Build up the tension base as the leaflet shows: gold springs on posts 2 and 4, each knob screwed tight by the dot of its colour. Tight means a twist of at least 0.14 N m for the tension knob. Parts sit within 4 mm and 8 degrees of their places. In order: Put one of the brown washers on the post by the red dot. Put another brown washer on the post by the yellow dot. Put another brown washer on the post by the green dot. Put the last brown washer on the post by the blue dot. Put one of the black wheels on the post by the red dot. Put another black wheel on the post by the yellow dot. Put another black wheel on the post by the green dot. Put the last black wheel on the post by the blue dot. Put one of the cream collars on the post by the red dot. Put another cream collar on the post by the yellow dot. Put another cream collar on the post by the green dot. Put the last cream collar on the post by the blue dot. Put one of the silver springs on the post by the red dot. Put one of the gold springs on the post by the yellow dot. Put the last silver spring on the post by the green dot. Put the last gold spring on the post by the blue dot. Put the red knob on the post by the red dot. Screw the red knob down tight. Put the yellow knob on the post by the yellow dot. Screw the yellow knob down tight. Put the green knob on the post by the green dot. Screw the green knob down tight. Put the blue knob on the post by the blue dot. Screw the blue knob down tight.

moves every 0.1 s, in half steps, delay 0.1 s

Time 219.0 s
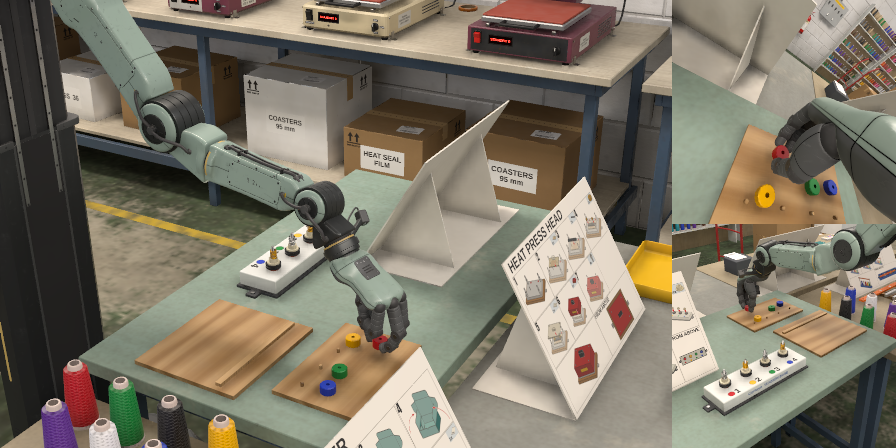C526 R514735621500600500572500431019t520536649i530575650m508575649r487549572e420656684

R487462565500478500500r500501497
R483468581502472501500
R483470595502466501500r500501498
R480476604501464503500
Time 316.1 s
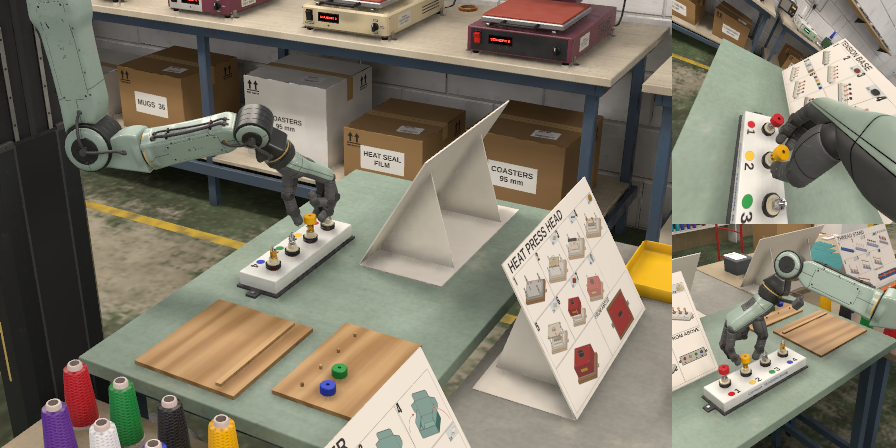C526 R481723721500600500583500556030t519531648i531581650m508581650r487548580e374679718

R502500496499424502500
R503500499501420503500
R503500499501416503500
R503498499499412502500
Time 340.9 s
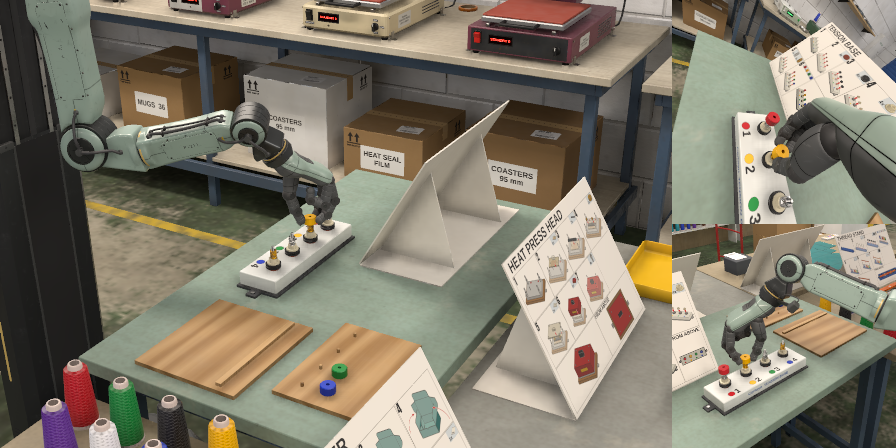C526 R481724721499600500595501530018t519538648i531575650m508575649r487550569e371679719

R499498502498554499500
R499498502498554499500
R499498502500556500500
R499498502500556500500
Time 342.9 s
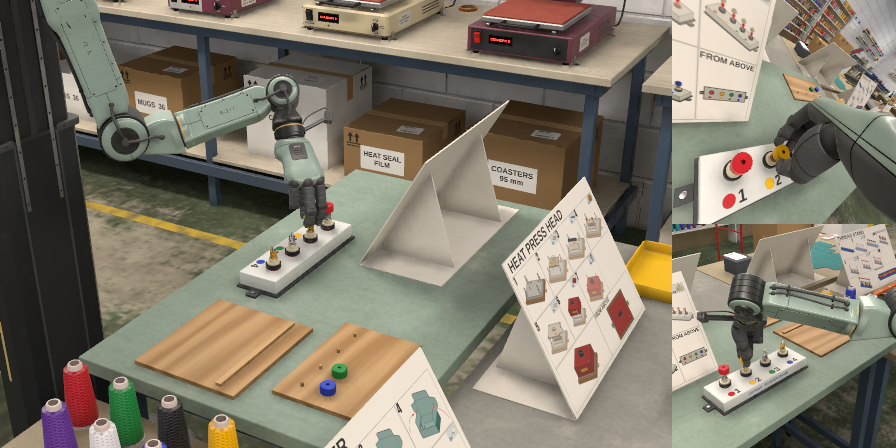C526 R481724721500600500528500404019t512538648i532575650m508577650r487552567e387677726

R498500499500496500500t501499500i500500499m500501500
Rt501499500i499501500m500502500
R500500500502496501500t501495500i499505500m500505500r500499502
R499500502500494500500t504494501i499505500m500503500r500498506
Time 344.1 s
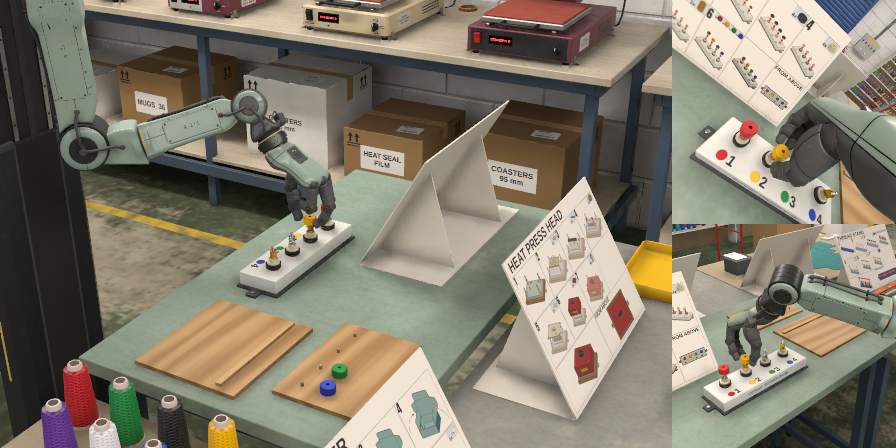C526 R481724721499600500590501456031t519531649i531581650m509582650r487548579e369679720

R499498497501444498500
R499498497501444498500
R501500498501446498500
R501500498501446498500
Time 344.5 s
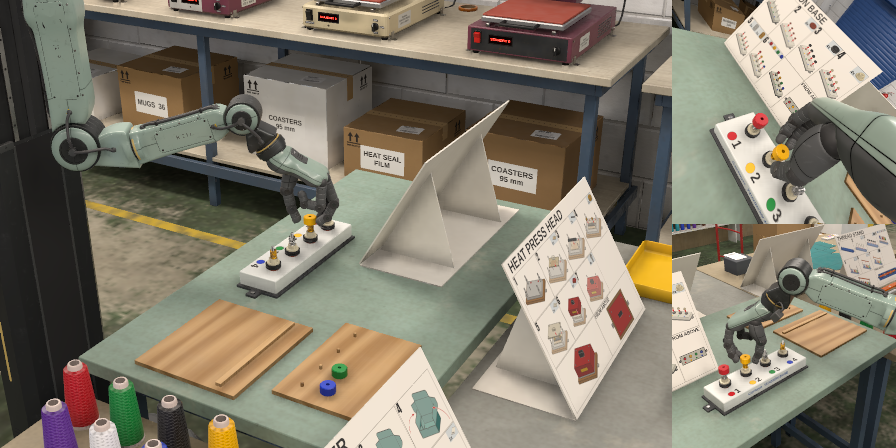C526 R481724721499600500600501498031t519531649i531581650m509582650r487548579e366679720

R501500498500444500500
R501500498500444500500
R501498498500458500500
hold
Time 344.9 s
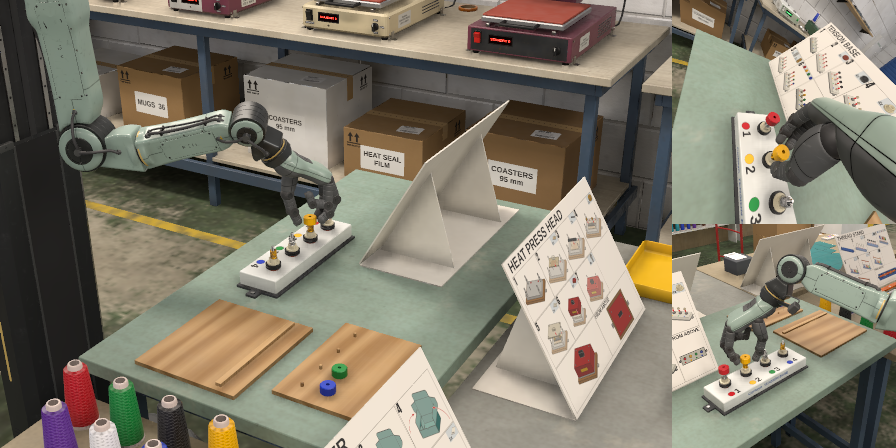C526 R481724721500600500592500539031t519531649i531581650m509582650r487548579e370679719

R500500500
R500502500502500501500
R500500500
R500500500500500500500t500501500i500499500m500499500
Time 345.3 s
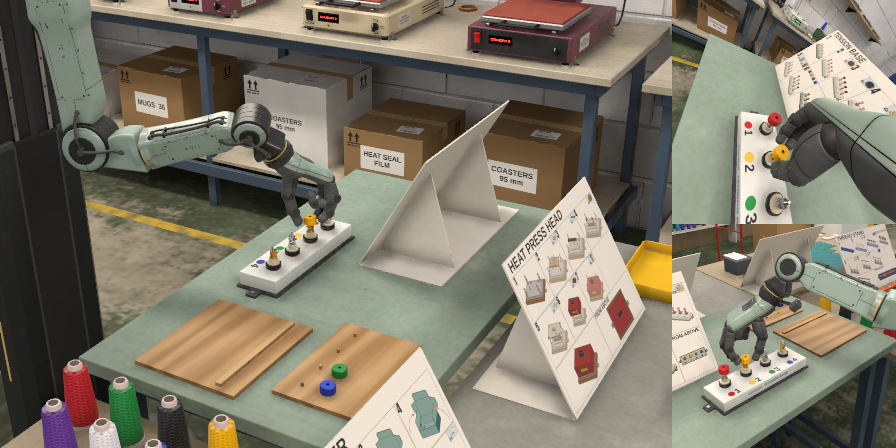C526 R481724721500600500591500542031t519531649i531581650m509582650r487548579e372679719

Rt500504500i500496500m500495500
R500500500500502500500t500505500i500495500m500494500
R498500499500504500500t500505500i500495500m500494500
R498500499500504500500t500504500i500494500m500499500
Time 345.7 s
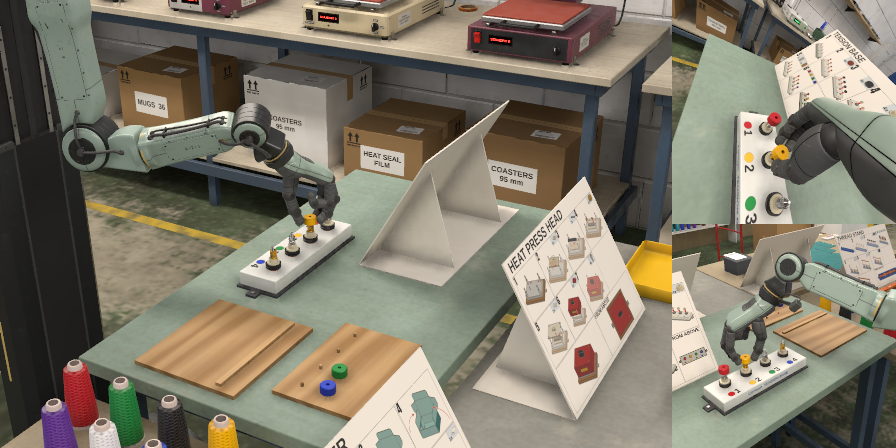C526 R481724721500600500591500542023t519535649i531577650m509577650r487548579e372679719

R498500499500504500500t501505499i499496499m499496498
Rt502515495i498492497m499491496r500500497
R500502500500502500500t503525491i497488495m499486494r500500496
R500500500500504500500t503526490i498486495m499486494
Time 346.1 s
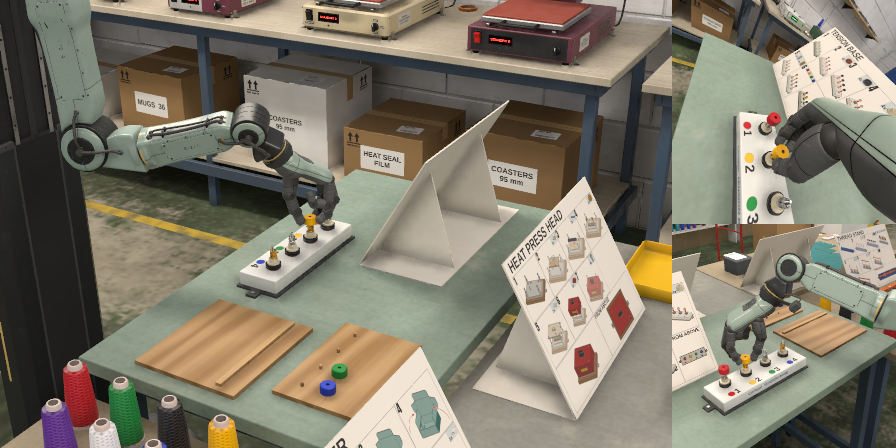C526 R481724721500600500592500539019t519538648i531576650m508576650r487549578e372679719

R500498500500504500500m500486495r500500497
R500498500500504500500t504525491r500500497
R500498500500518500500r500500497
R499500502500540500500i497486496m499486494r500501497
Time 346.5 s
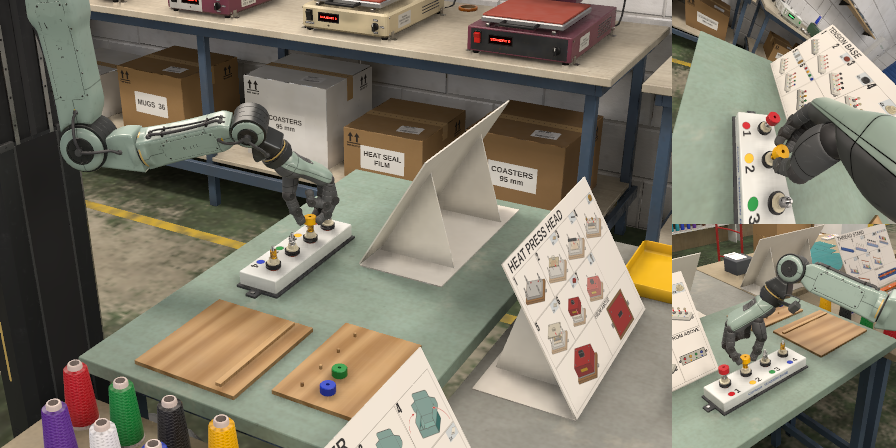C526 R481724720500600500594500535018t518538648i532575650m508575650r487549573e371679719

R499498502500552500500r500501497
R500498500500554500500
R500500500498556499500t508525491r500501497
R499500497498556499500
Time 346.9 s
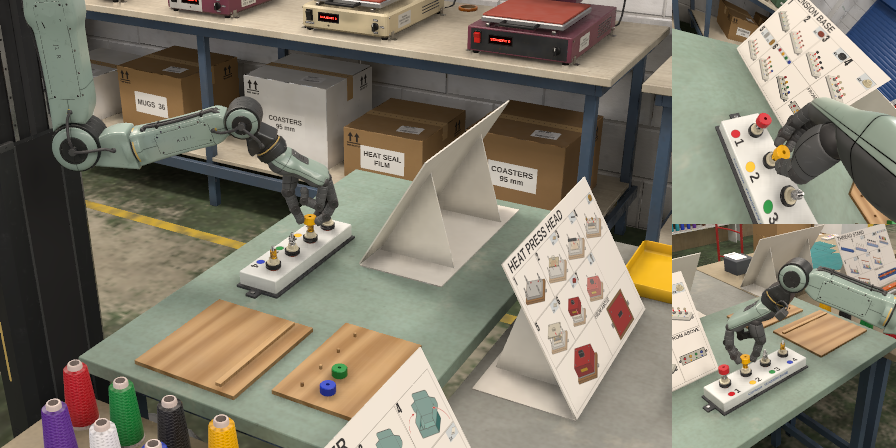C526 R481724721500600501600500498017t513539647i531573650m508576650r487550570e366679720

R499498497500554500500t513525491i497490496m499484493r500501498
R499498497499536502500
R498498499499516502500t516525492i497489496r499501499
hold
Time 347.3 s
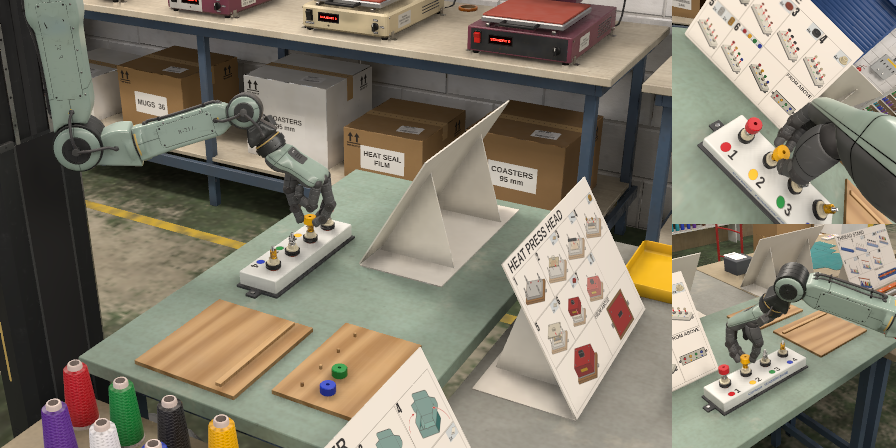C526 R481724721500600500595500467016t511539647i532573649m508576650r487551568e366679720

hold
Rt514522493i497490496m499486494
Rt507509498i499496499m500494498
Rt500499500i500501500m501500500
Rm500501500
Rt501499500i499501500
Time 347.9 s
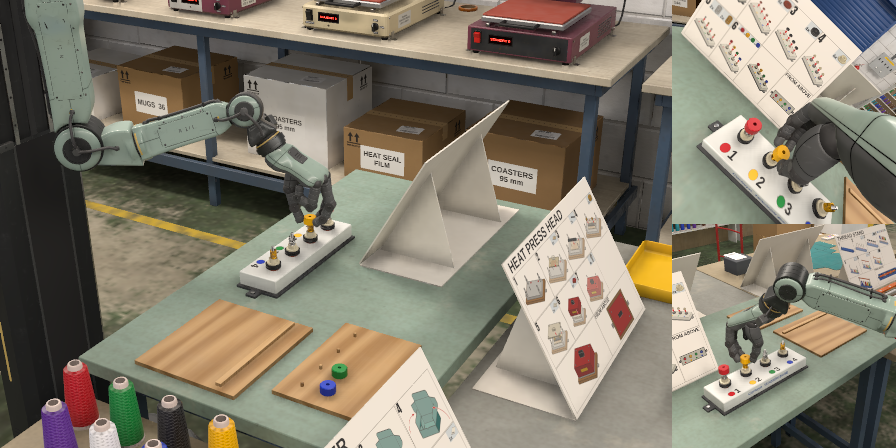C526 R481724721500600500594500466019t511538647i532574650m509578651r486551567e366679720

Rm500501500
Rt500498500i500501500m500502500
Rt502493500i500505499m500505499r500499503
Rt505492501i499507500m500505500r501499506
Rt506494501i498507500m500503500r501499506
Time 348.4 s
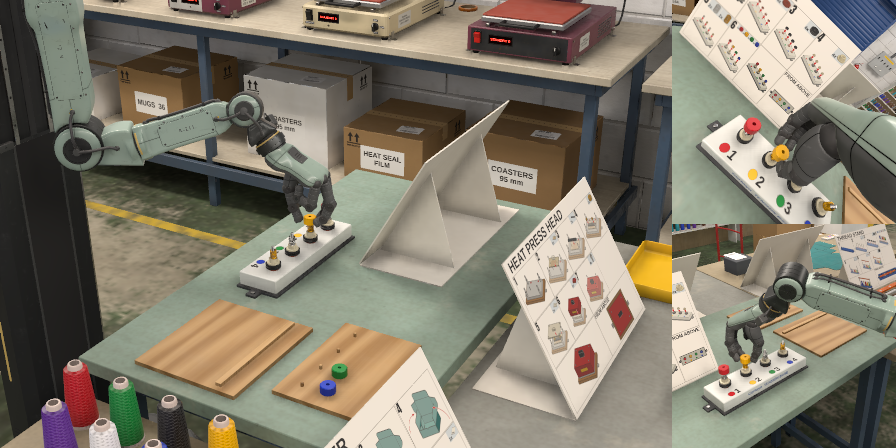C526 R481723721500600500594500466025t511535647i532578650m508580650r486551568e366679720

Rt505498501i499503500r500499507
Rr500499506
Rt502500500i500499500r500499505
R500498500r500499503
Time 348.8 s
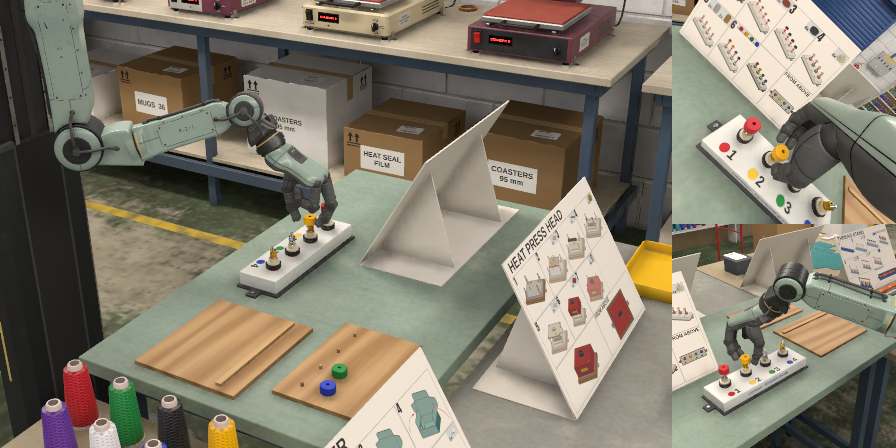C526 R481723721500600500594500466035t518529648i531583649m508583650r486549577e366679720

Rt501500500
R500494500
R500492500
R500486500
